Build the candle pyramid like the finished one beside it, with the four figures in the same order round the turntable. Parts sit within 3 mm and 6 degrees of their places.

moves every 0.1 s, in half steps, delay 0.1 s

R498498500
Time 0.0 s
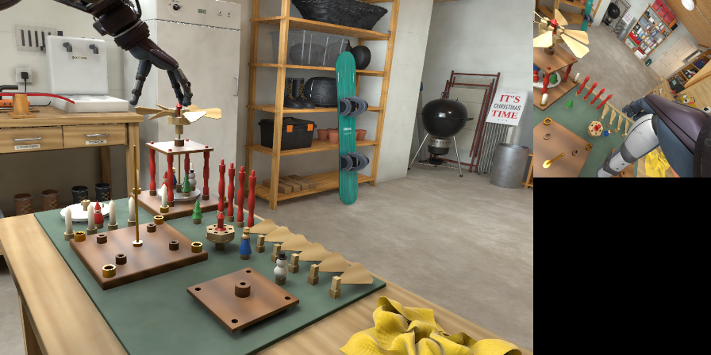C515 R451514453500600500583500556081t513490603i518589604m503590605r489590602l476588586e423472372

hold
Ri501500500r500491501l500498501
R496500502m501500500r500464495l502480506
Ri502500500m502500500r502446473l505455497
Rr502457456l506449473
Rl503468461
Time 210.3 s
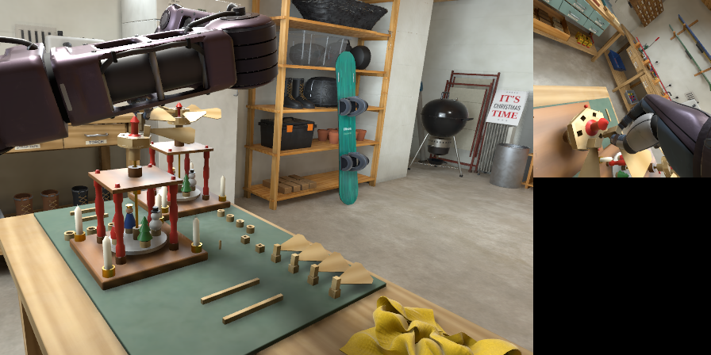C515 R440522461500598520406493533002t513529605i513550606m506538555r491535548l482534544e494491390

R498506500
R498508500500498500500
R498510498
R498510498
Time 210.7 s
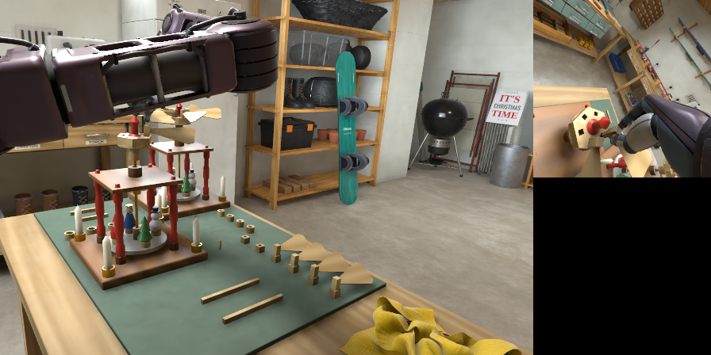C515 R440524461500598520406493532002t513529605i513550606m506538555r491535548l482534544e495492391

R498510498
R498510498
R496510498
R496510498500498502500
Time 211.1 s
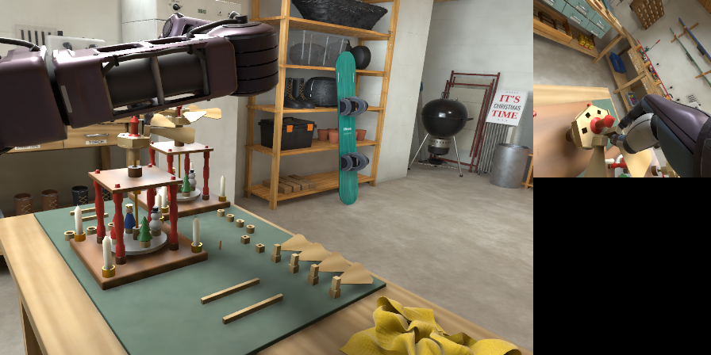C515 R440526461500598520406493532002t513529605i513550606m506538555r491535548l482534544e495493390

R496510498
R498508500
hold
Rt500507498i502491497
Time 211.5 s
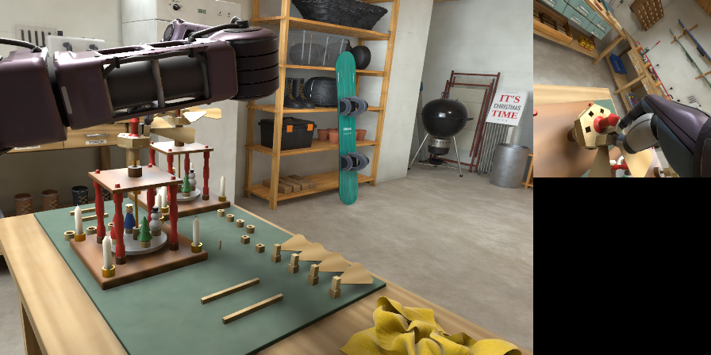C515 R440528461498598520405492531002t513529605i513550606m506538555r491535548l482534544e495494390

hold
hold
hold
R500500496500514500500
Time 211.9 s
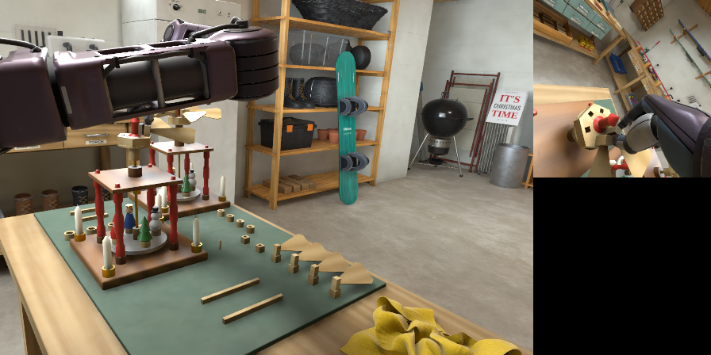C515 R440528461499598520406492532002t513529605i514549606m506538555r491535548l482534544e495494391

R501500494500530500500
R503498494500538500500
R503498494500538500500
R505500493500538500500e504474477
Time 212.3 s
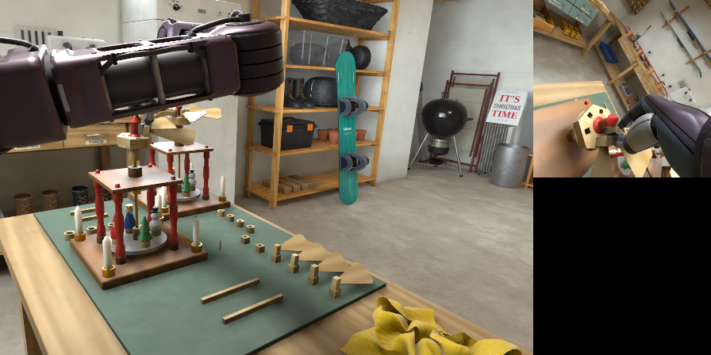C515 R441527460503598520415492552002t513529605i514549606m506538555r491535548l482534544e497492386

R503500494500538498500
R503498494500538498500
R501498494500538500500
R501500492500538500500
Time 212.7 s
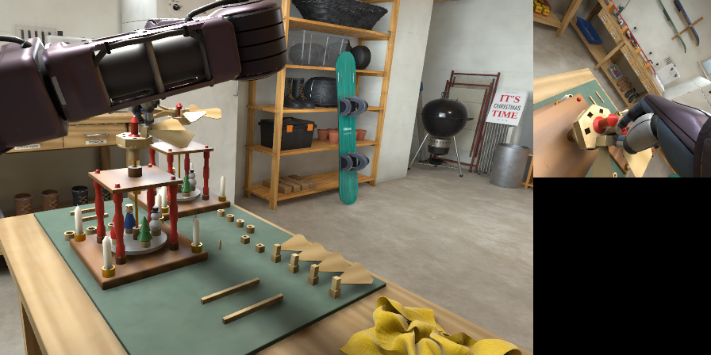C515 R442527459509598518434492575002t513529605i514549606m506538555r491535548l482534544e497487383

R501500492500538500500
R501500492500538500500
R499500492500538500500t502508498
R499500492500538500500
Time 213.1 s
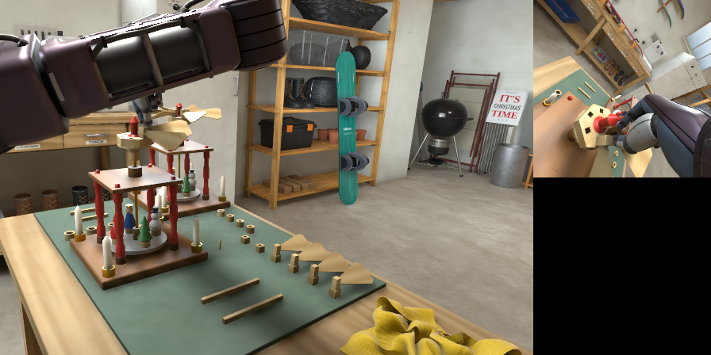C515 R443528457513598515456492590002t513529605i514549606m506538555r491535548l482534544e496484383

R499498492500538500500
R499498492500538500500e487478510
R497498492500536500500
R497500494500524500500
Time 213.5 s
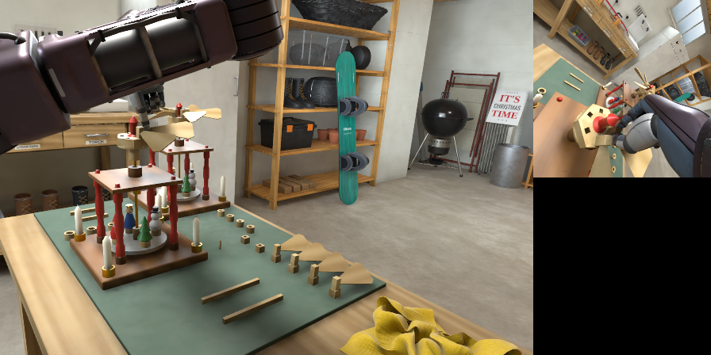C515 R444527456516598512478492597002t514529605i514549606m506538555r491535548l482534544e493480385

hold
hold
hold
hold
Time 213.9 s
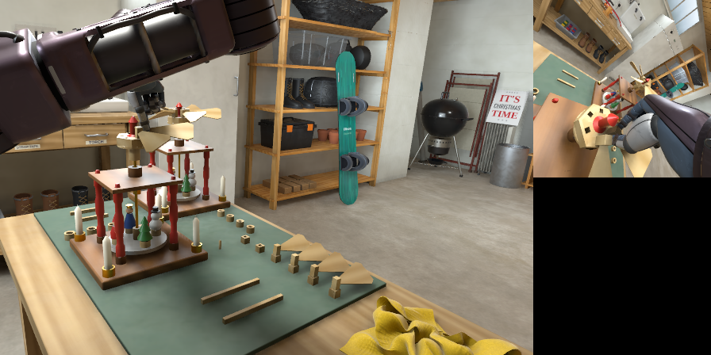C515 R444527455517598511482492598002t513529605i514549606m506538555r491535548l482534544e493480385

hold
hold
R496500498
R496502498
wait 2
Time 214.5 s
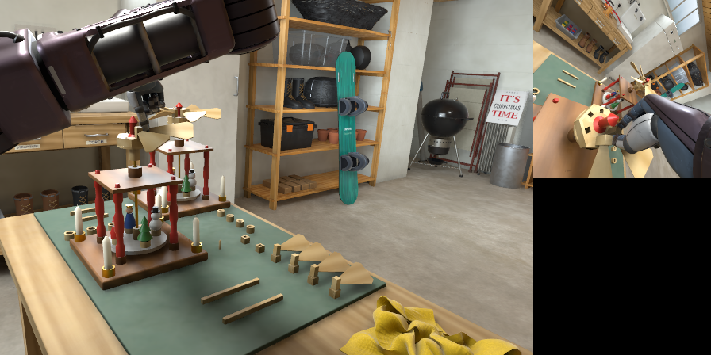C515 R443528455517598511482492598002t513529605i514549606m506538555r491535548l482534544e493480385

Rt501504499i500496499
Rt501500500i501500500
Rt500498500i500502500
Rt500496500i500504500
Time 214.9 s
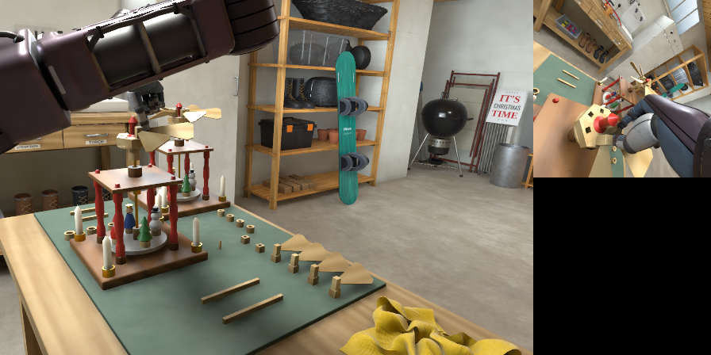C515 R443528455517598511482492598004t513528605i514551606m506538555r491535548l482534544e493480385

Rt500495499i499505499m500500502r500500502l500500501
Rm500499504r500498503l500498502
Rt500498500i499501500m500500503r500499505l500499504
Ri499500500m500501503
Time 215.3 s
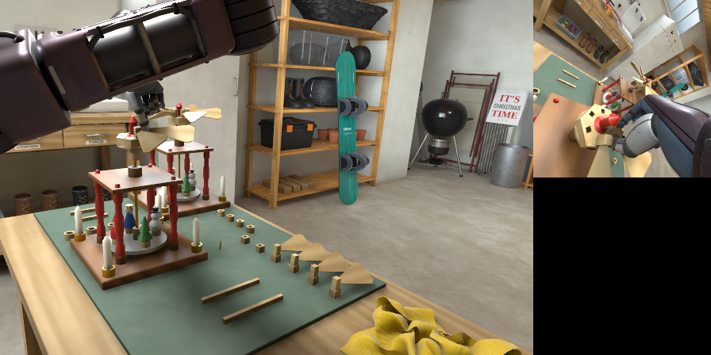C515 R443528455517598511482492598010t513524604i513555605m506537557r492534551l482533545e493480385

Rt500501500m500501503r500501503l500500503
Rm500500502r500500502
hold
Rm499500501r500500501l501500501
hold
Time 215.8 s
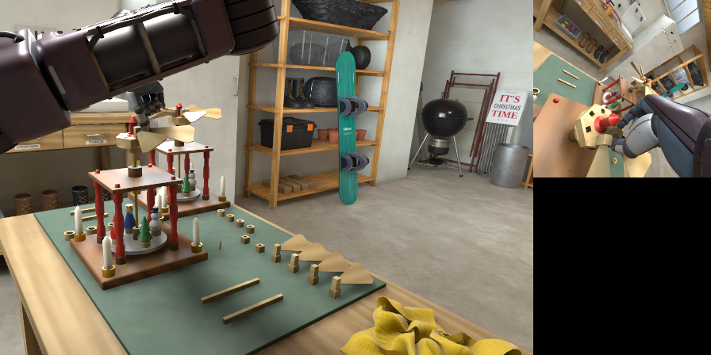C515 R443528455517598511482492598009t513524604i513555605m505538561r492534555l482533550e493480385

Rm500500501
hold
R498494498t500498500i500502500m500499501
R498472498
R504450500
R532444500498496500500
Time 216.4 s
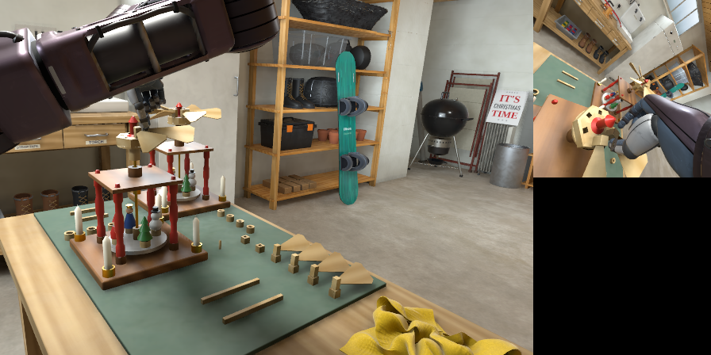C515 R444521455517598511482492598012t513522604i513556605m505537562r492534555l482533550e493478384

R566454501498490500500
R595484499498486500500
R608512498498486502500
R611532500496484502500e530548446
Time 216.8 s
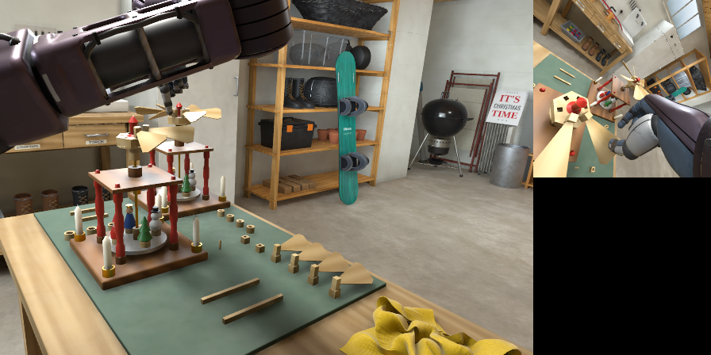C515 R464519455514598511473494596012t513522604i513556605m505537562r492534555l482533550e499484373

R611542500496484500500e523544453
R607548500498482498500
R605552500498482500500
R601560501496482500500
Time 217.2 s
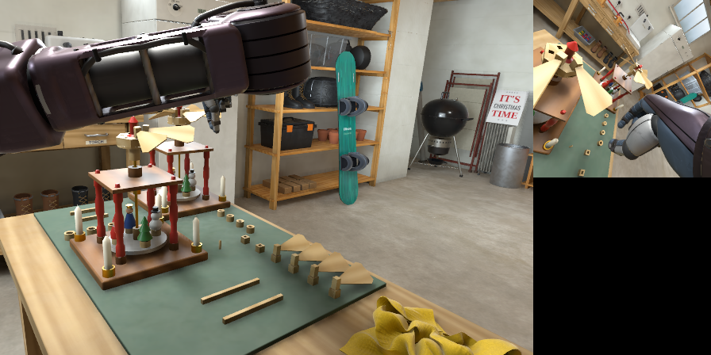C515 R486530455511599510461495592012t513522604i513556605m505537562r492534555l482533550e503493365

R597568499496482500500
R589578500496482498500
R578584499498482498500
R568594500498482498500e500534520
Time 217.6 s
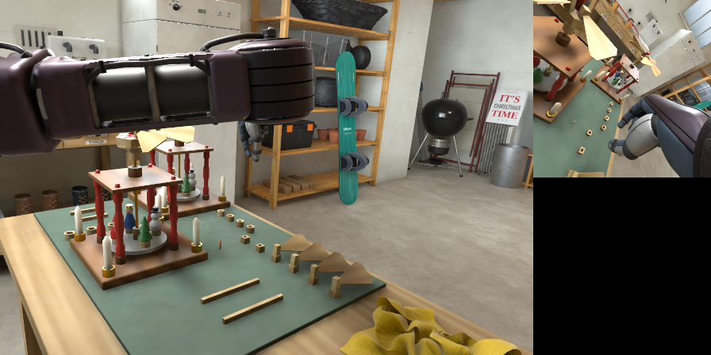C515 R502544455510599509452497587012t513522604i513556605m505537562r492534555l482533550e504501366

R558600499498482500500e499538528
R546606501496484498500e496544535
R534610500496484498500e492548539
R522604500498486498500
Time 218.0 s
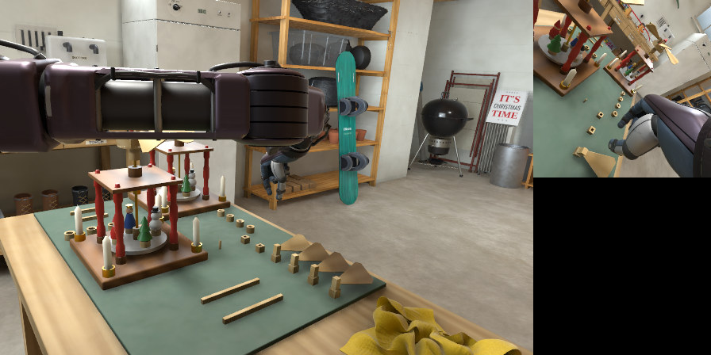C515 R512565455509599507442499581012t513522604i513556605m505537562r492534555l482533550e503509373

R514592498498488498500
R506572499500492498500
R500552500500496500500
R498528498500498500500
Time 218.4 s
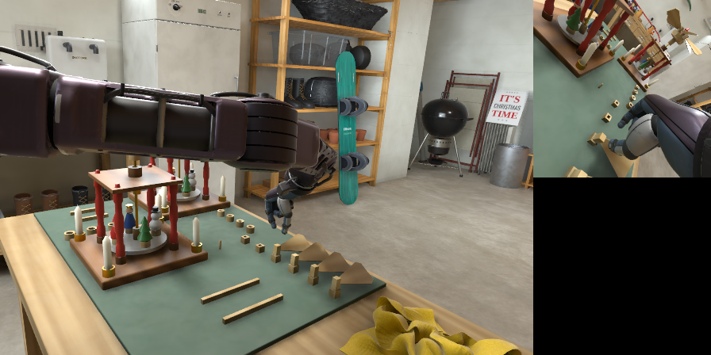C515 R514582455508599507437500577012t513522604i513556605m505537562r492534555l482533550e501518378

hold
hold
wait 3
R498496500
hold
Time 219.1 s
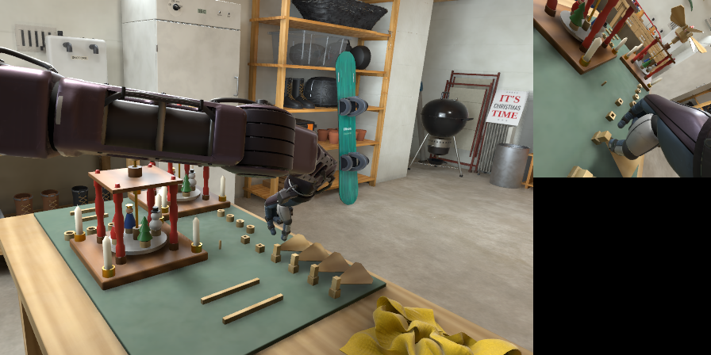C515 R514582455508599507436500577012t513522604i513556605m505537562r492534555l482533550e501518378

R498496500
hold
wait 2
R498516498
R498532498
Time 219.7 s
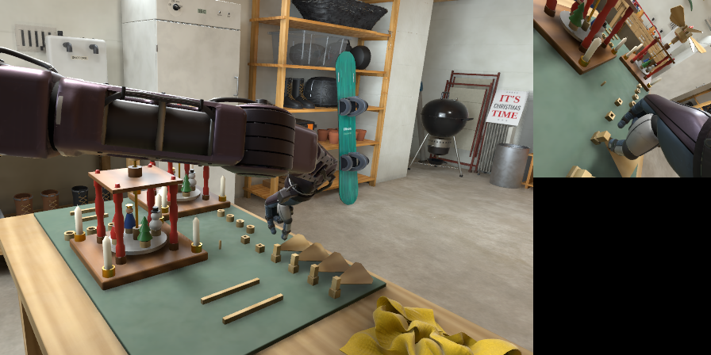C515 R515582455508599507436500577012t513522604i513556605m505537562r492534555l482533550e501519379

R498538500
R498530500
R498518500
R498506498
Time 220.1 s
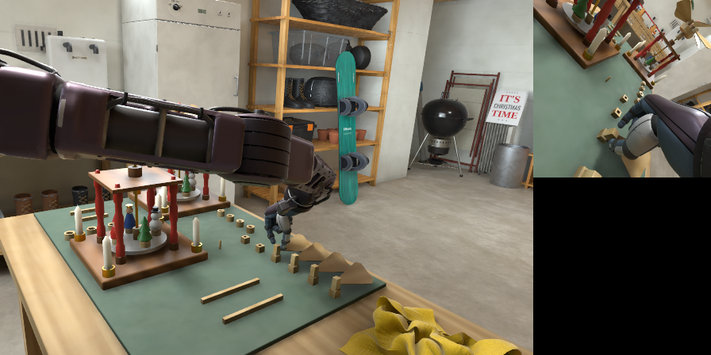C515 R515589455508599507437500577012t513522604i513556605m505537562r492534555l482533550e500523380

hold
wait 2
Rt499505500i500495500
R498498500
Rt500505500i501494500
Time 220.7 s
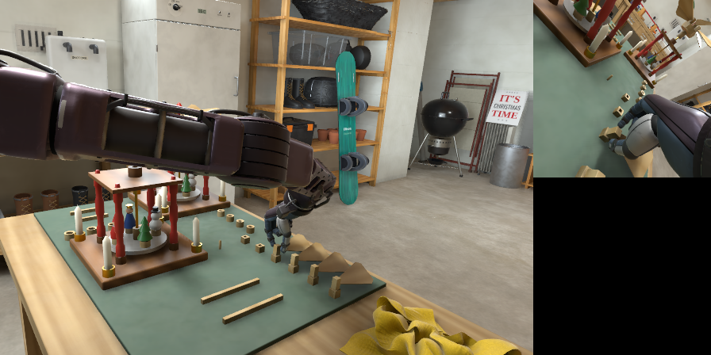C515 R515589455508599507436500577009t513524604i513554606m505537562r492534555l482533550e500523381

Rt500504500i500494500
Rt500504500i500494500
Rt500501500i500498499
Rt501505498i501494497m500500499r500500499l500500499
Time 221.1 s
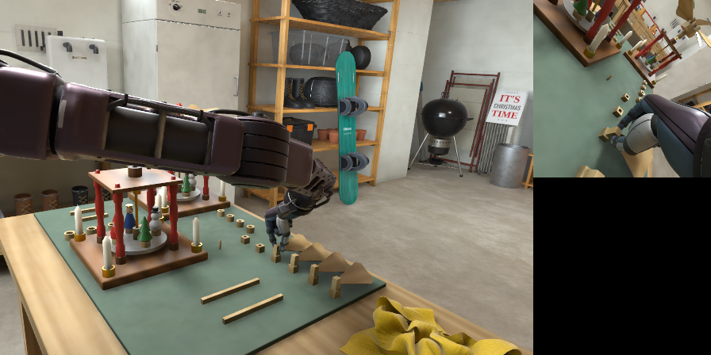C515 R515589455508599507436500577003t512528605i513549606m505537562r492534555l482533550e500523381

Rt501507498i501493497m500500497r500500497l500500498
Rt501508498i501492498
Ri501493498m500500497l501500498
Rm500500497r500500498l501500498
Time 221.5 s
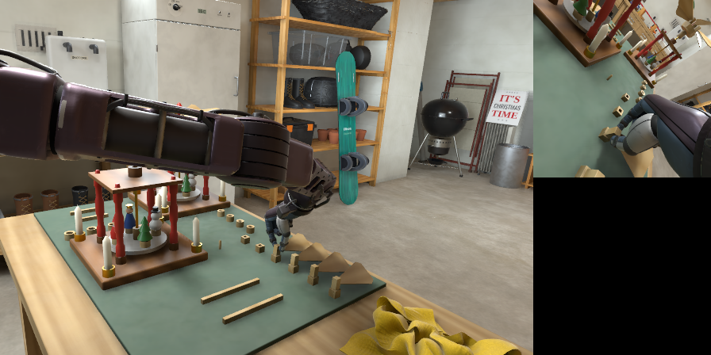C515 R515589455508599507437500577002t513528604i513549606m505537559r492534553l482533548e500523381

Rr500500498
hold
Rm500500498r500500498l500501499
hold
R498494500
R498474500
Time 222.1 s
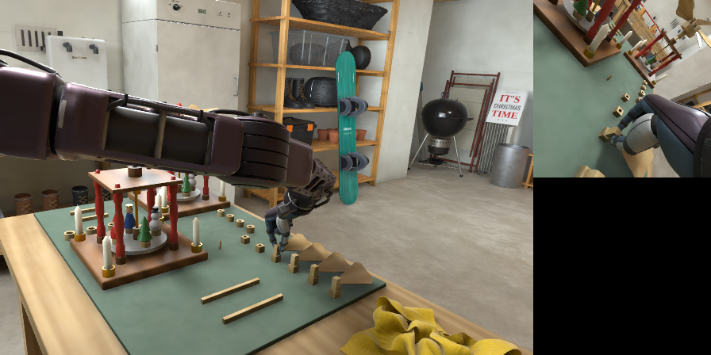C515 R515589455508599507436500577002t513528605i513548605m505537556r492534550l482534545e500523381

R492450505m500500499r500501499l500501499e508468497
R477434525500496498500
R457428549502492498500
R441432569502488498500
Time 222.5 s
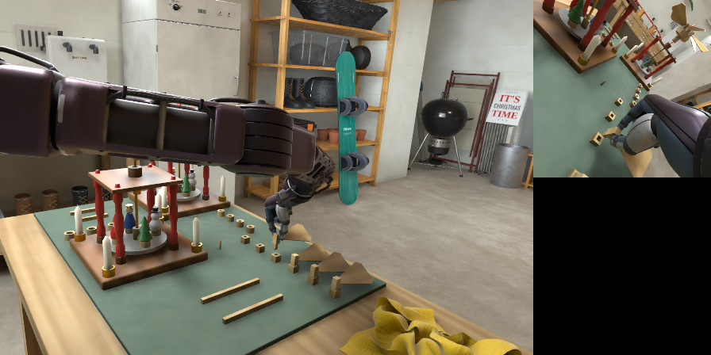C515 R511578460509599507434500576002t513528605i513548605m505537555r492535549l482535544e500516382

R436436578502488498500
R434440578502488498500
R432440578504486498500
R430438574504486498500e459470567
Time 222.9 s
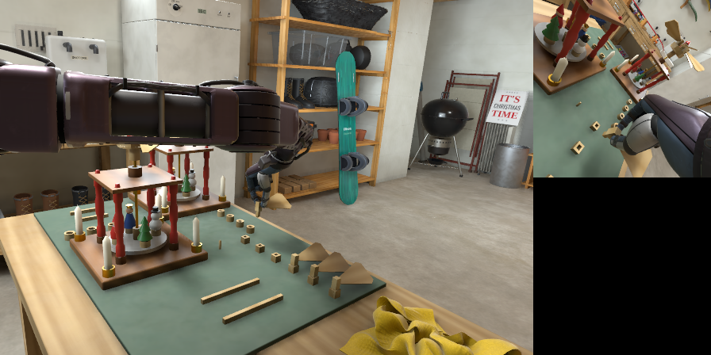C515 R498566476509599510428500569002t513528605i513548605m505537555r492535549l482535544e494512395

R427436567504486498500
R421432553504486498500
R416428540504486498500
R411426516504486498500
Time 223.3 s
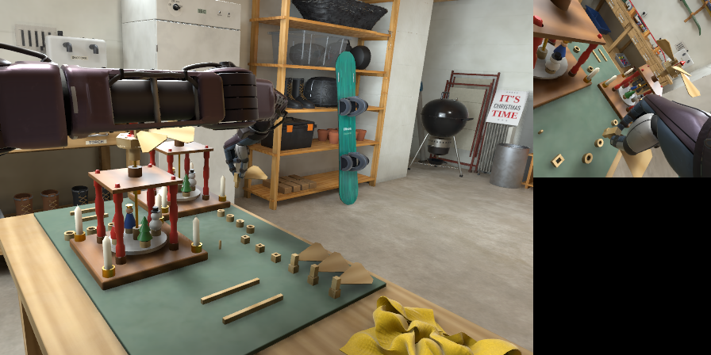C515 R485554487510599512422500563002t513528605i513548605m505537555r492535549l482535544e486505405

R407426496504486498500
R410428472504486498500e513446474
R414430455504486498500
R419436441504486498500
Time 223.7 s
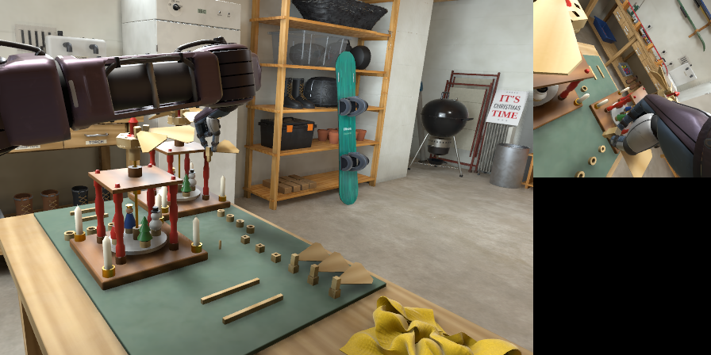C515 R465538485511598516416501554002t513528605i513548605m505537555r492535549l482535544e488494401

R422440430504486500500
R423442426502486500500e517458456
R425444426502486500500e512458460
R430452431502488500500
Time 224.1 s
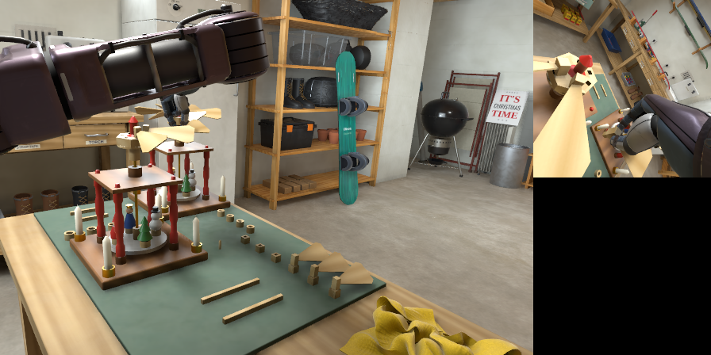C515 R450526471510597520411500545002t513528605i513548605m505537555r492535549l482535544e491486393

R439462438502490500500
R452480453500494500500
R464494466500496500500
R480502480
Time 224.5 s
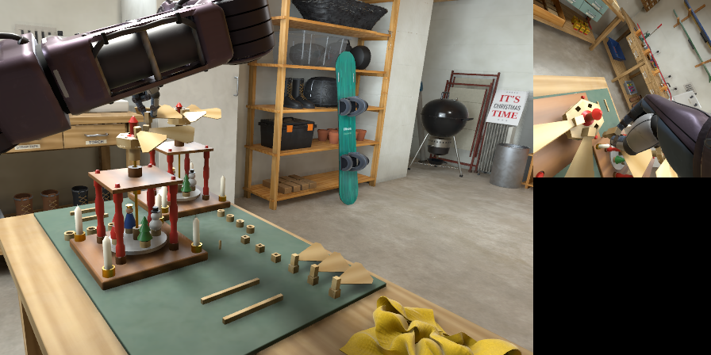C515 R441521462510597521409500541002t513528605i513548605m505537555r492535549l482535544e492482388

hold
hold
hold
hold
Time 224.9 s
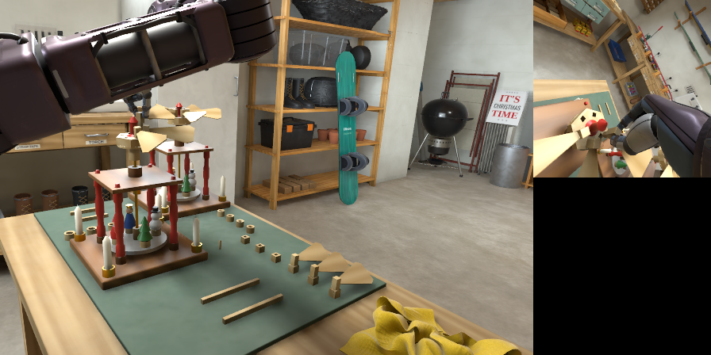C515 R439521460510597521409500541002t513528605i513548605m505537555r492535549l482535544e493482388

hold
hold
R496500500
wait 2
R498500498
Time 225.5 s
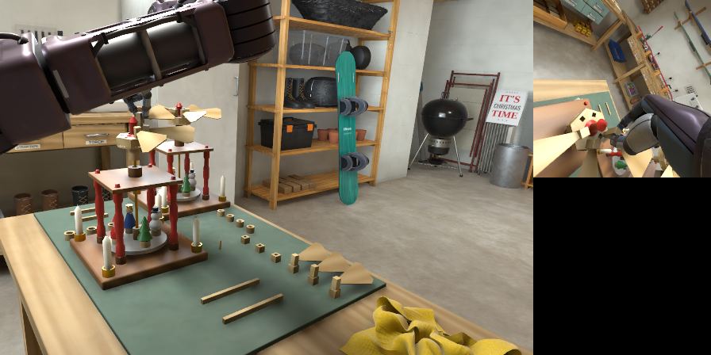C515 R439522460510597521409500541002t513528605i513548605m505537555r492535549l482535544e493482388

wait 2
R498502500
R498504500
R498506500
R498510498
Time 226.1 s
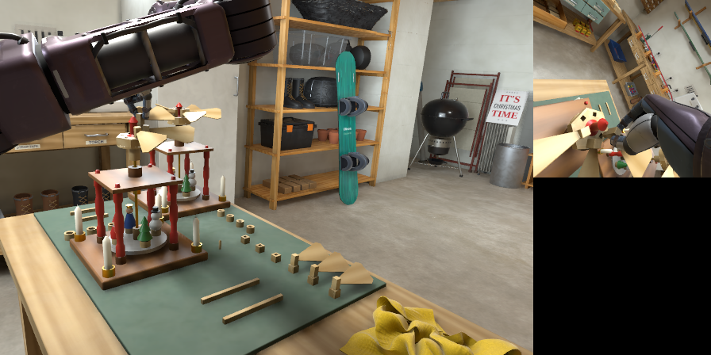C515 R439522460510597521409500541002t513528605i513548605m505537555r492535549l482535544e493483388

R498512498
R498512500
R498510500
R498510500
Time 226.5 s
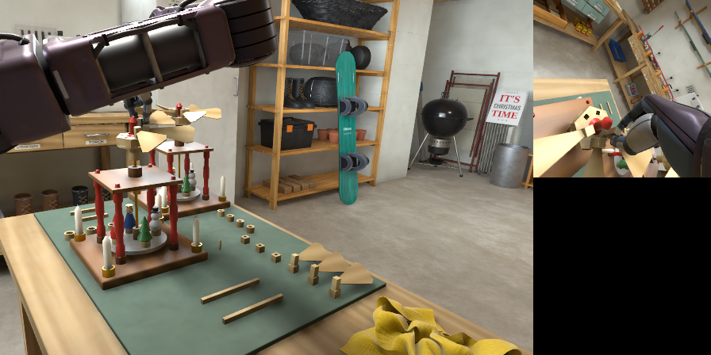C515 R439525460510597521409500541002t513528605i513548605m505537555r492535549l482535544e493484388

R496510498
R496512498e500498498
hold
R498504500
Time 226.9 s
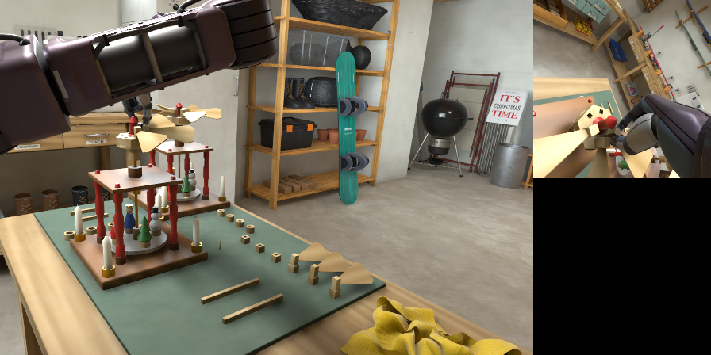C515 R439527460510597521409500541002t512528605i513548605m505537555r492535549l482535544e493484388

hold
hold
hold
R500500496500514500500
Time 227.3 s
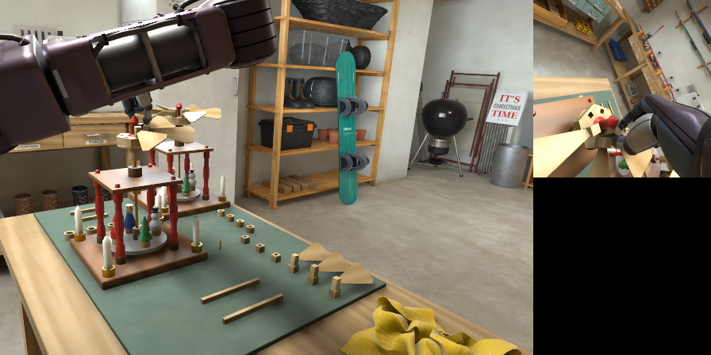C515 R439527460510597521409500541002t512528605i513548605m505537555r492535549l482535544e493484388

R502500496500528500500
R502498496500536500500t501508497i501494498r500501499
R502498496500536500500
R502500496500536500500
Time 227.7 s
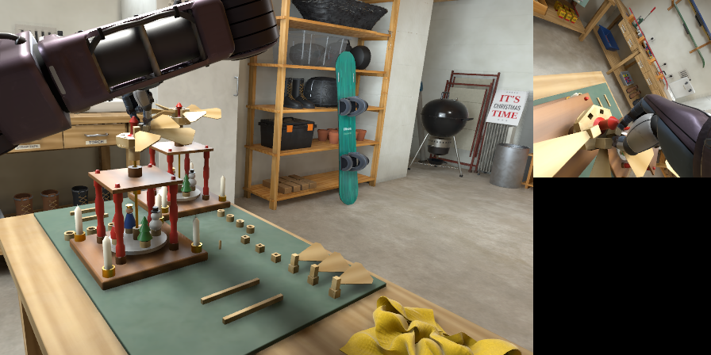C515 R440527460514597518422500562002t512529604i513549605m505537555r492536548l482535544e493480386

R504500496500536500500e493470489
R504500496500536500500
R501500494500536500500
R501500494500536500500
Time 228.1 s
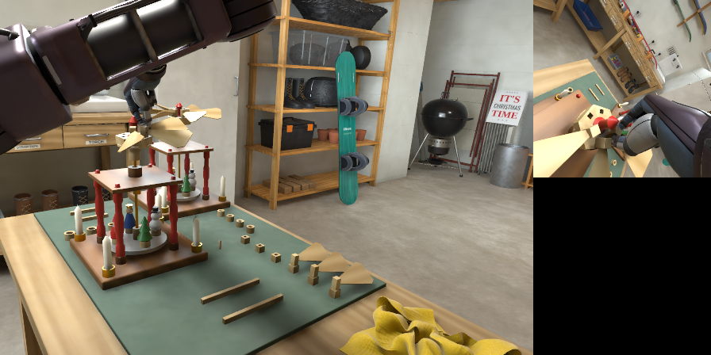C515 R441527459518597515437500578002t512529604i513549605m505537555r492536548l482535544e491475384

R501498494500536500500
R501500494500536500500
R499500494500536500500e482476502
R499500494500536500500
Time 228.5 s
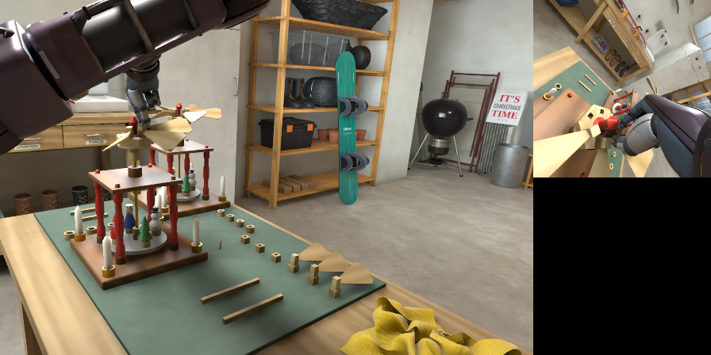C515 R443527457521597509462500592002t512529604i513549605m505537555r492536548l482535544e488471385

R499498494500536500500
R499500494500536500500
R499500494500534498500
R497500494500522498500
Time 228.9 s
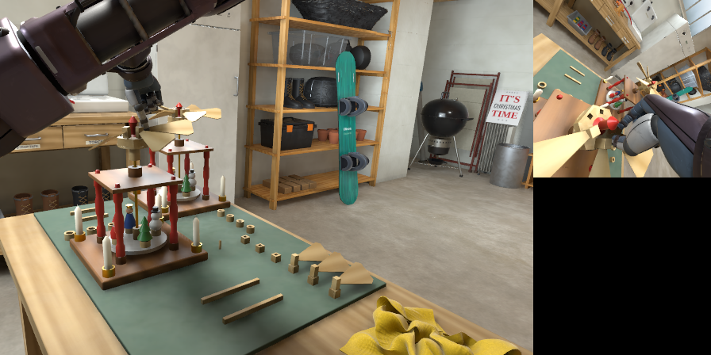C515 R443527456523597504482500598002t512529604i513549605m505537555r492536548l482535544e485467386

hold
hold
R498500500
R498500500
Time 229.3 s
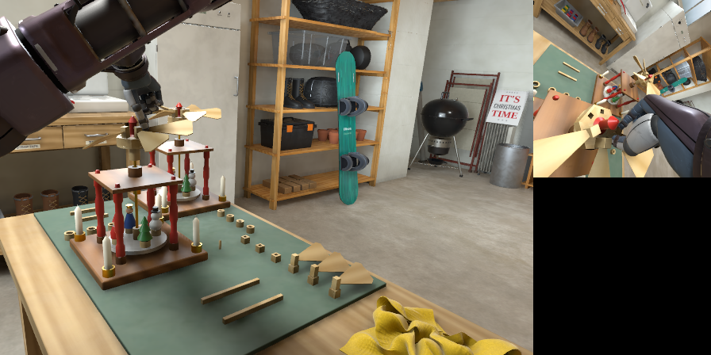C515 R443527456523597504486500599002t512529604i513549606m505537555r492536548l482535544e484466387

hold
hold
Rt501503499i501496499
Rt499500500i500499500
Rt500498500i500502500
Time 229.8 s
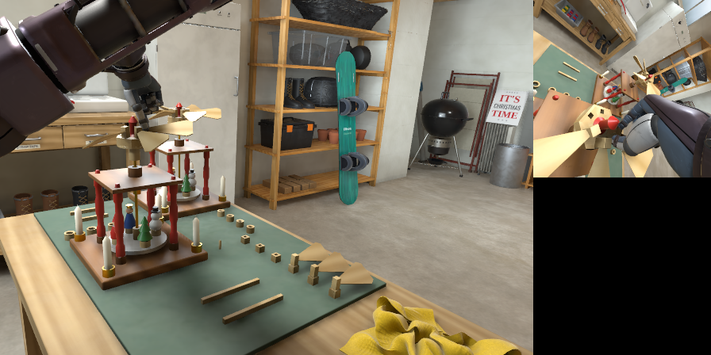C515 R443527456523597504486500599003t512528604i513549606m505537555r492536548l482535544e484466387

Rt500497500i499503500
hold
Ri499503500
Rm500500504r500500502l500500501
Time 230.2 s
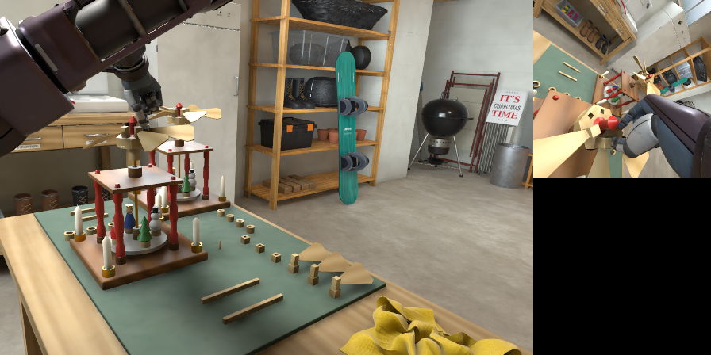C515 R443527456523597504486500599007t512525604i513552606m505537555r492536548l482535544e484466387

Rr500500503
Ri500501500r500500503l501498503
Rt501499501m500500502r500498505
Rm500500502r500498503l500499502
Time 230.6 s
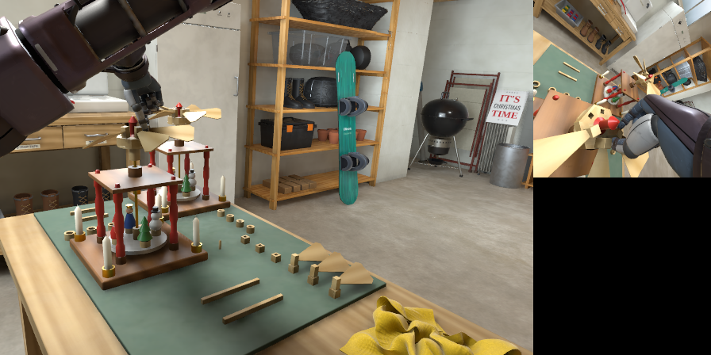C515 R443527456523597504486500599008t512525604i513554606m505537558r492535551l482533546e484466387

Rr500499503l500500501
Rm500500502l500500501
Rm500500502l500500501
Rl500500502
